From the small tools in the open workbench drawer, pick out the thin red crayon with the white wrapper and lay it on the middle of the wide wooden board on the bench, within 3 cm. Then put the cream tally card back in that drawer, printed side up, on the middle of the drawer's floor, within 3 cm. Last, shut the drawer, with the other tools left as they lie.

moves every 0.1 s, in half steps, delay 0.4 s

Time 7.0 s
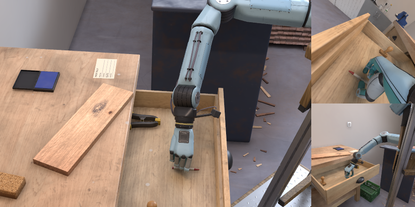C539 R535809550500600500491500400010t517528606i518563606m506543573r490540565l479539559e567713656

hold
R500502500
R500506500
R502510501
R502512501
R502514501
R502514501
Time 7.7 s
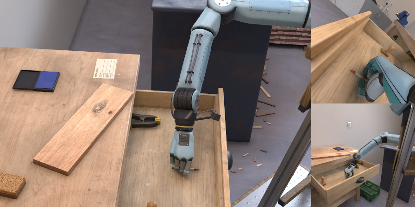C539 R535811550500600500491500400012t517528607i517566608m506543574r490540566l478539560e567713655

R502498501
hold
hold
hold
hold
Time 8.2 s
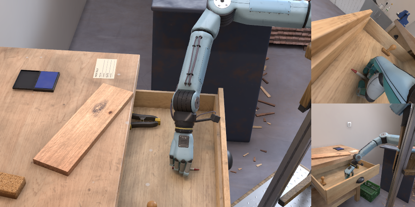C539 R535813550500600500491500400012t517528606i517566607m506543574r490540566l478539560e567715655

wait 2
Rt500504500i500496500
Rt500505500i500495500
hold
Ri500495500
Rt500501500i500495500
Rt500502500i500495500
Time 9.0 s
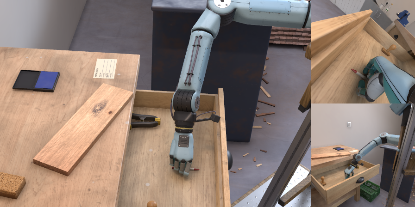C539 R535813550500600500491500400007t517531606i518563608m506543574r490540566l478539560e567714655

Rt500503500i500495500
Rt500503500i500495500
Rt500503500i500495500
Rt500499499i500499499
Rt501501498i501498498m500500498r500500498l501500498
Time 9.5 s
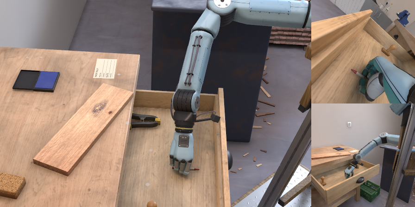C539 R535813550500600500491500400000t517535607i519556608m506543574r490540566l478539560e567714655

Rt501502498i501497498m500500497r500500497
R502500501t501504498m500500497l501500497
Rt500504499i500497499m500500497r500500497
R502502501m500500497r500500497l501500497
Rm500500497r500500497
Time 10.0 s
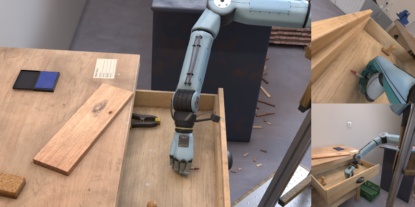C539 R535813550500600500491500400000t518535606i519554607m506543572r490540564l479539558e567714655

R500500500m500500497r500500497l500500498
Rm500500497l500501498
hold
Rm500501498r500501499
hold
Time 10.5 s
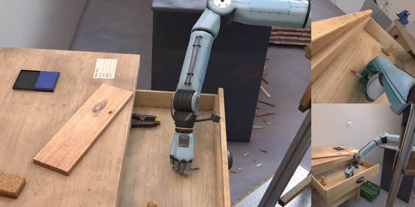C539 R536813550500600500491500400000t517536606i519554607m507544568r490540560l479539555e567714655

Rl500501499
Rr499501499
hold
R502498499
R502492499
R502484499
R502480501
R500474500i501496498r500501499
R500462500
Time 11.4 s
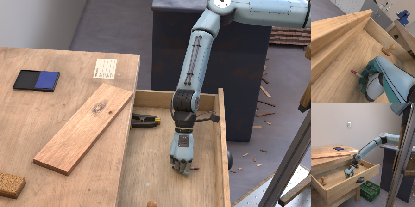C539 R536812550500600500491500400000t518536606i519554608m507545565r490541558l479541552e567714655

R500442500
R496416499
R491396502
R481376501500502500500e511442521
R472364503500506500500
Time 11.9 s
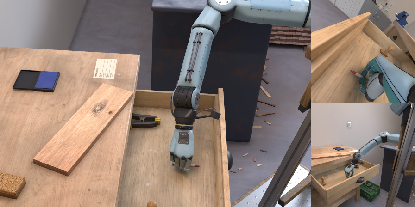C539 R535807550500600500491500400000t518536606i519554608m507545565r490542557l479541552e567710656

R466358504495518503500
R460356504493530504500
R451362504490540506500
R436370506490544508500e534390494
R413390509488546507500e528414487
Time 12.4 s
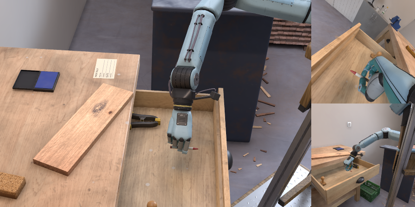C539 R531784551500600499488499401000t518536606i519554608m507545565r490542557l479541552e569697659

R394412510488546507500e520440478
R376440509487546509500e507468465
R365462511489546510500e500484452
R359480511489544510500e494498443
R356490512489546510500e490508435
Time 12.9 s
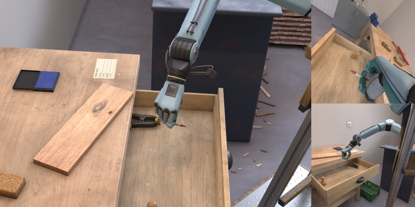C539 R517760552494600493460491409000t518536606i519554608m507545565r490542557l479541552e575677658

R357496510487546509500e487518429
R357498510487546509500
R357498510489546510500
R361502510489544510500
R370508508492538508500
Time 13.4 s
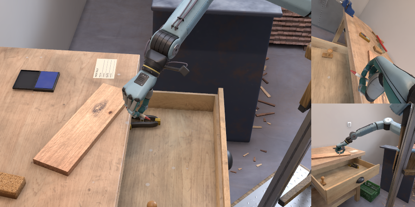C539 R489755554486598488435482427000t518536606i519554608m507545565r490542557l479541552e574678648

R384516507494528509500
R414534507497518505500
R443548504
R470552503
R487546501
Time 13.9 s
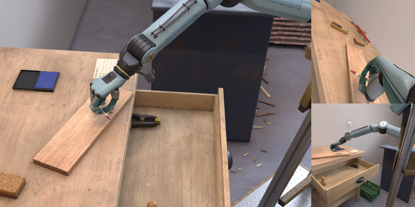C539 R461756556478597486418474449000t518536606i519554608m507545565r490542557l479541552e570690633

R498528501
hold
hold
hold
hold
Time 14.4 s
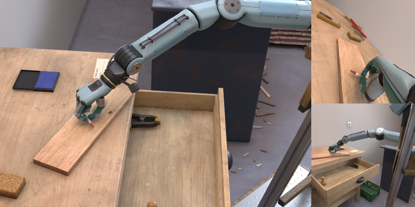C539 R454765557477596486416473452000t518536606i519554608m507545565r490542557l479541552e568702627

hold
R502500499t501503499i501495497
R502504499
R502508501
R502510501
R502510501
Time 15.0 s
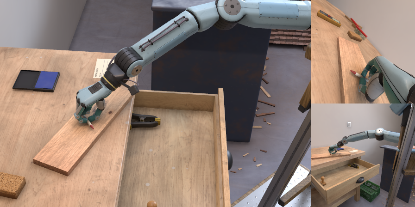C539 R454766557476596486417473452000t518536606i519554608m507545565r490542557l479541552e567703627

R502496501
hold
hold
hold
hold
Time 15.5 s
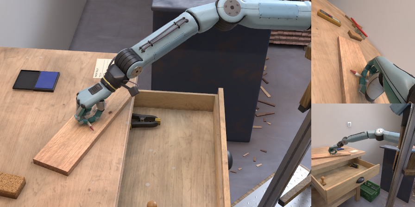C539 R454767557477596486416473452000t518536606i520554608m507545565r490542557l479541552e567703627

hold
Rt500502499i500497498
Rt500501500i500499500
Rt500499500i500501500
hold
Rt500499500i500501500
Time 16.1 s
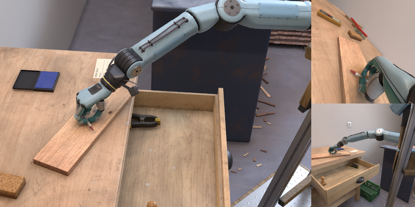C539 R453767557477596486416473452000t518536606i520554608m507545565r490542557l479541552e567703627

Rt500498500i500502500
Rt500495501i500504500
Rt500491500i499509500m500499503r500498502l500499502
Rt499490501m500500506r500499504l500499504
Rt499491501m500499507l500499503
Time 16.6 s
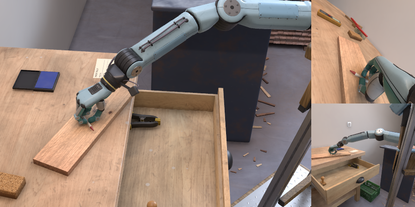C539 R453767557477596486417473452000t518535606i519555608m507545565r490542557l479541552e567703627

R504496501t499493501i499502500m500500506r500500502
R504474501r500500502l500500502
R505448505t499497500r500500502
R507418520500498500500t500501500r500500502
R513408545501494496500t500505499r500500502l501500502
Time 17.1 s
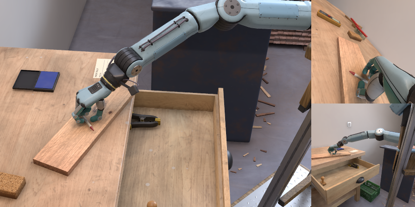C539 R453766557477596487416473452014t517525607i518564608m507543572r490541561l478540555e567703627

R521422580502490492500t501506499r500500502
R529444611502486486500r500500502
R535468629502484484500t500503500l500499501
R539482638503482482500r500499501
R540492642503480482500e512506629
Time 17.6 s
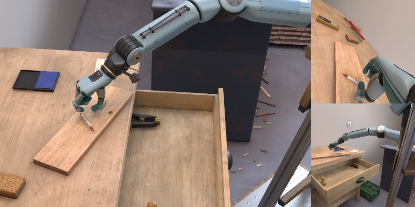C539 R455753562478597487417475450013t517526606i518565608m507544574r490541564l479540558e568694634

R539494644503480482500e515516624
R539496644503480482500e518520614
R540496642505480483500e520518600
R538496642505482483500e522520590
R537498644503482482500e521520580
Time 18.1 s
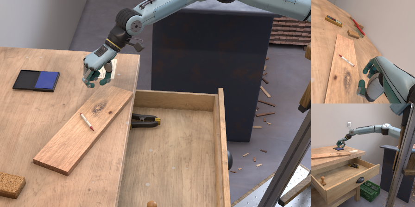C539 R462750589491599487421485440010t517529606i518565608m507544574r490540566l478539559e571691659

R537498644503482482500e519522571
R537498644503480482500
R540496642503480482500
R538498642505482483500
R537498638504482485500
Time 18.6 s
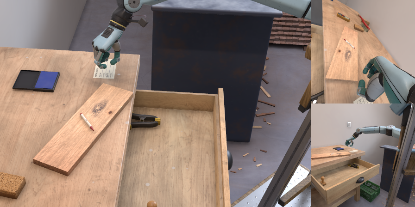C539 R470750617504599489428495431010t517529606i518565608m507544574r490540566l478539559e575695677

R535500629504484485500
R533502618504484485500
R530506601502486486500
R522516576503488488500
R516522552503492490500
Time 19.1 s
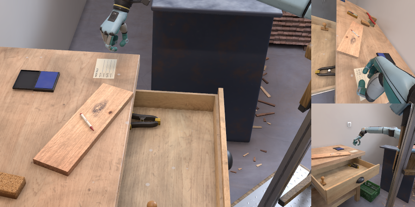C539 R477750645516599492437504422010t517529606i518565608m507544574r490540566l478539559e578698686

R510518525502494494500
hold
R503502503
hold
hold
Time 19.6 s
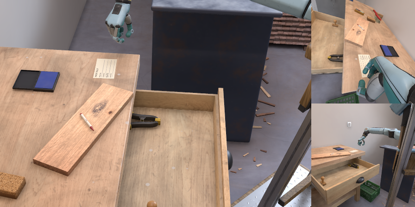C539 R481753660524597495444509418010t517529606i518565608m507544574r490540566l478539559e577702686

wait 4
R503496497
hold
hold
hold
Rt501500501i500501501m500500501
Rt517509503i499513507m499500510r500500502
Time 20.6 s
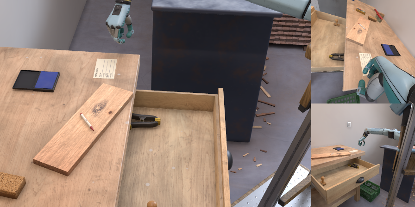C539 R482754660524597495444510418010t517529606i518565608m507544574r490540566l478539559e577702685

Rt538526498i500539509m498516538r499503524l500499509
Rt545543486i502561498m497564549r495536552l496512534
Rt530553473i508557486m499598523r493589539l486552542
Rt501552467i508534484m500590488r494595509l480578518
Rt488534478i507513490m501549476r497566480l485564495
Rt490516488i503507493l494531485
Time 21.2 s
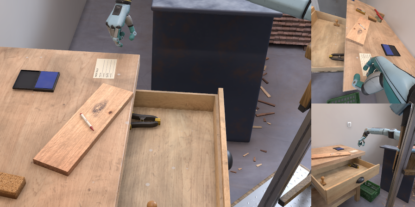C539 R482753660524597495444510418016t555552606i517604618m504562615r489544595l479538573e577702685

Rt495505496i502505495m500504495r500508492l501510492
R502502501t498501500r500504496l501506494
R502522501i500502498m500501499l501505496
R502544501i500501499l499503497
R502562501r500501498e499540510
